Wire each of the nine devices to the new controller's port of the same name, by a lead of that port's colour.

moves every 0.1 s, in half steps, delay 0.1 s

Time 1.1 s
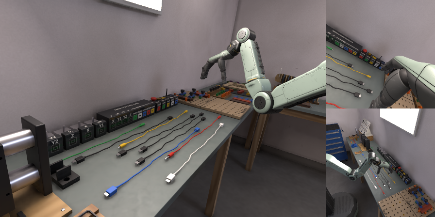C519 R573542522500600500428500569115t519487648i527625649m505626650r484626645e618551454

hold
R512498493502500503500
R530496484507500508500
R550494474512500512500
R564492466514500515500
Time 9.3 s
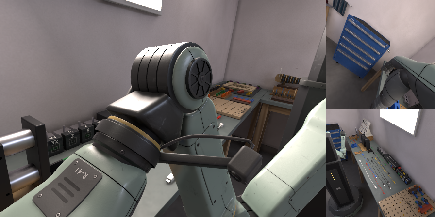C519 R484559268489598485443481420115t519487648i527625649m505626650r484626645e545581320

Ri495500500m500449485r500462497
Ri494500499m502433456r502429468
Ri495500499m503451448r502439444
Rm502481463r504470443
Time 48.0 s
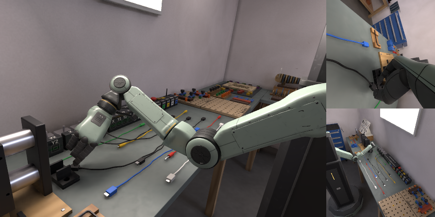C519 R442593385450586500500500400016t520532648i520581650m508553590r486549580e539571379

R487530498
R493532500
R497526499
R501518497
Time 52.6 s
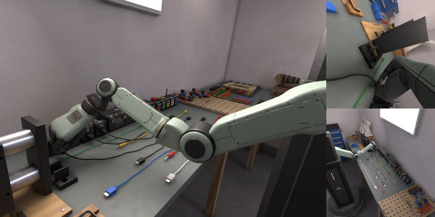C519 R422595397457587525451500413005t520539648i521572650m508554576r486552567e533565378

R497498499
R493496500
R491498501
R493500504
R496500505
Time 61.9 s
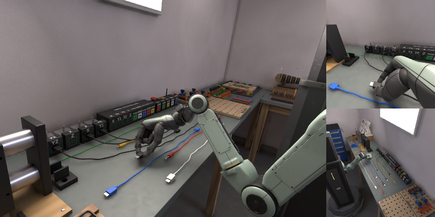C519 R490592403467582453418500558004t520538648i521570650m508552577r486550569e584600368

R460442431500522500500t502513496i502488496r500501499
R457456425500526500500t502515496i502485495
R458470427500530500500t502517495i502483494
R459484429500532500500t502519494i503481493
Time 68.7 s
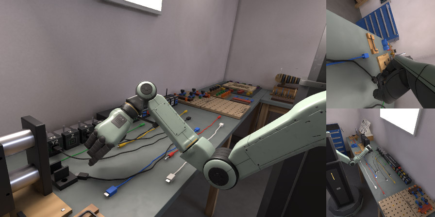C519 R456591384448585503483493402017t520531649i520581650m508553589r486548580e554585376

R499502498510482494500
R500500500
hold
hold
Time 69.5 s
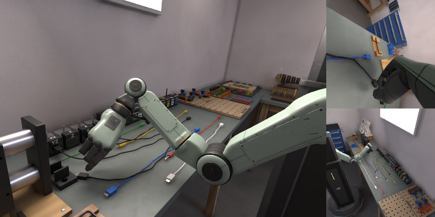C519 R454592379450587503493500400017t520531649i520581650m508553589r486548580e548581375

R492500479
R499500494
hold
hold
R494512501
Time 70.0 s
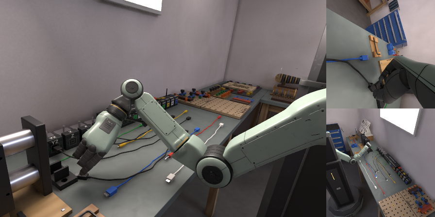C519 R452592375450587503493500400017t520531649i520581650m508553589r486548580e547581373

R489526502
R490528499
R495524499
R500522500
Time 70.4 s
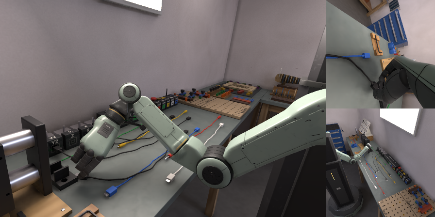C519 R451596375450587503493500400017t520531649i520581650m508553589r486548580e547581372

R500520500
R500512500
hold
R500504500502500499500
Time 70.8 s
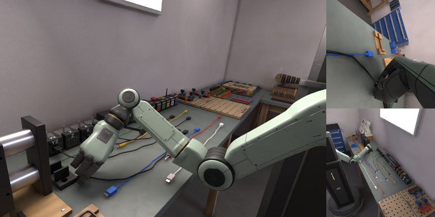C519 R450600375450587503493500400016t519531649i520581650m508553589r486548580e548582372

hold
Rt500500499
Rt500503500i500497500
Rt500505500i501494500
Ri501493500
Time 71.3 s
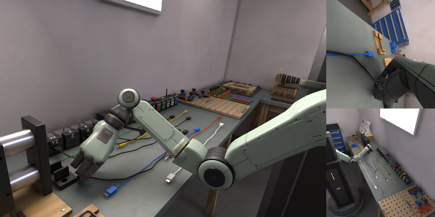C519 R450600375450587503493500400016t519532649i520581650m508553589r486548580e548582372

Rt500505500i501492500
Rt500505500i501491499
Rt500505500i502490499
Rt500505500i502491499
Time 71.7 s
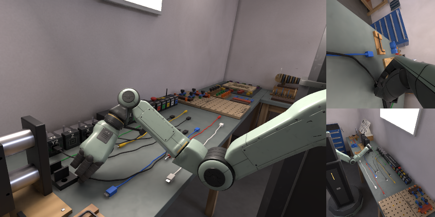C519 R450600375450586503494500400007t520538649i521575651m508553590r486548580e548582372

Rt500505499i501492498
Rt501513495i503484494m500500497r500501497
Rt502520492i504477491m500499496r500500496
Rt502521492i504476491m500500496
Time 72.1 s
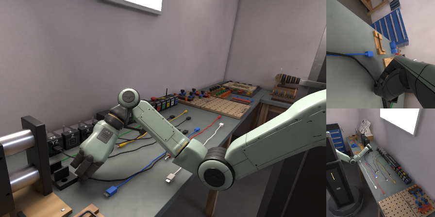C519 R450600375450586503493500400004t520540649i521573651m508553589r486549579e548582372

Rt502521493m500500496r500500497
Rm500500496r500500497
Rm500500496r500500497
Rm500500496r500501497
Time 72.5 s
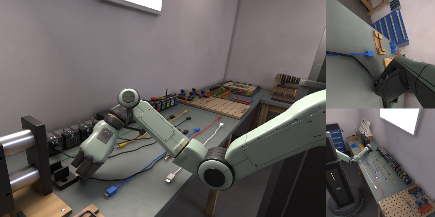C519 R450600375450586503493500400003t519540648i521572651m508553583r486549574e548582372

R501500502t503521493m500500496r500501497
R501478502
R498454508500502500500t503518494i504480493m500501497r500501497
R488452533500512500500t502512497i502487496m500501497
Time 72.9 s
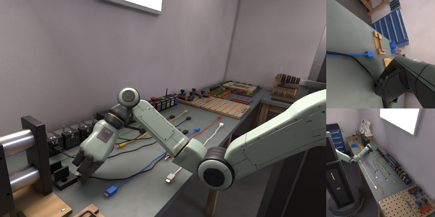C519 R450598375450587503493500400003t519540648i521572651m508553578r486549570e547582372

R477466563500524500500t502509498i502489497r500501498
R470482586500532500500r500502499
R467492595500536500500t502512497
R464498595501536502500t502514496i502486496
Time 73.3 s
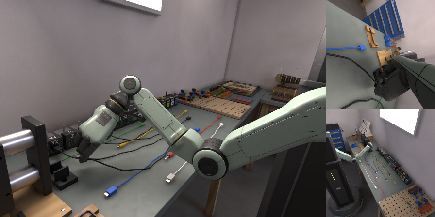C519 R446591388452587511478500403005t520539649i522572651m508554576r486551568e544577377

R466502586501532502500t502516495i502484495
R467506565501522502500t502518494i502481493
R465512542t503520493i503480492
R467516530t504522492i504478491
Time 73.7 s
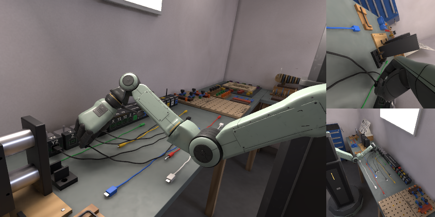C519 R439591407455587521456500410004t519540649i521572651m508554576r486552568e542571384

R470516520i504478492
R483510510
R495502503t503521493
Rt503518494i502480493
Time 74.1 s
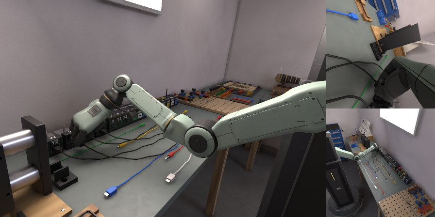C519 R432594412455587522456500410003t520540648i522572651m508554576r486552568e538566386

Rt502512497i501487496
R499502498500502500500t502510498i501489497
R496502498500504500500
R493502497500506500500
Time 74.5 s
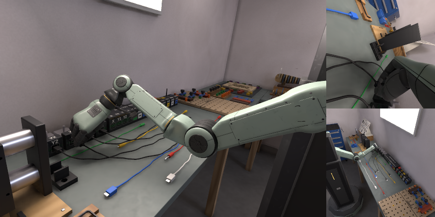C519 R432594412455587522455500411004t520539649i521572651m508554576r486552568e538566386

R495500499t502511497
hold
hold
hold
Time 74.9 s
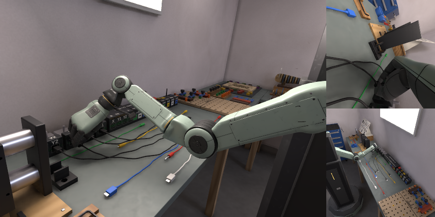C519 R431594412456587524453500412004t520539649i521572651m508554575r486552568e538566385

R499498498
R495498499
R493498500500502500500
R492498502
R496498505
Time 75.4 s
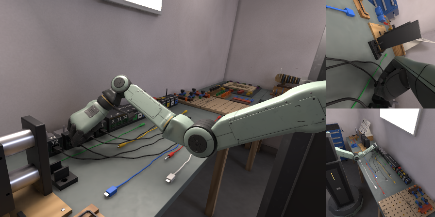C519 R430594412456587524452500412004t520539649i521572651m508554575r486552568e537566385

R499498505
R500500507
Rt502512496i502488496
R499500505t502514495i502486495
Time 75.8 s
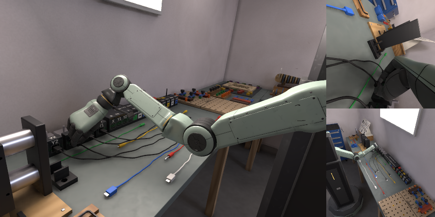C519 R430594412456587524452500412004t520540649i521572651m508554575r486552568e537565386

R496502505t503516495i503483495
Rt503518495i503482494
R496500505t503520494i504479493
Rt503522492i504477491
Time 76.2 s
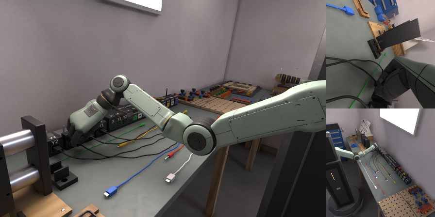C519 R430594413456587523452500412004t521540649i522572651m508554575r486552568e537564386

R498502504
Ri502477491
Rt502521493
R498502504t503525491i503474490
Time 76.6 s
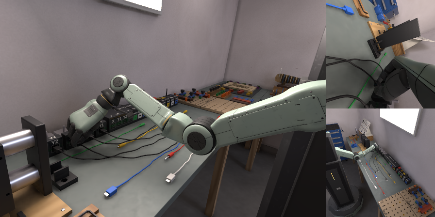C519 R429594413456587524452500412003t521540648i523572651m508554575r486552568e537564386

R492502507t504533486i506467485
R488500512502498499500t504534485i506466484
R487502513
R485502514i506465484
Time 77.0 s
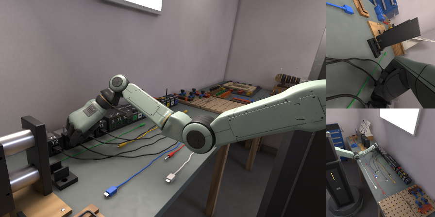C519 R428594413456587523453500412003t521541648i521572651m508554575r486552568e536563387

R482502516501500502500t503533486
R480504517t501532486i505464483
hold
R489504513
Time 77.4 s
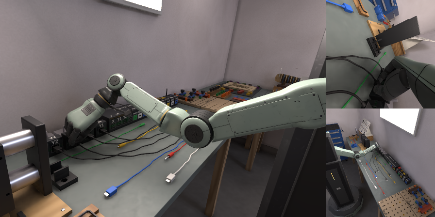C519 R427594414456587522454500411002t524542648i523572651m508554576r486552568e534559388

hold
hold
R494504509
R499502505501504502500
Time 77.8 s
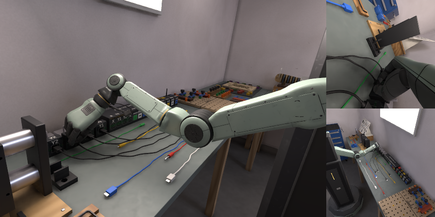C519 R427594414456587522454500411002t524542648i523573651m508554575r486552568e534559388

R504502502501506502500
R507500500503506501500
hold
hold
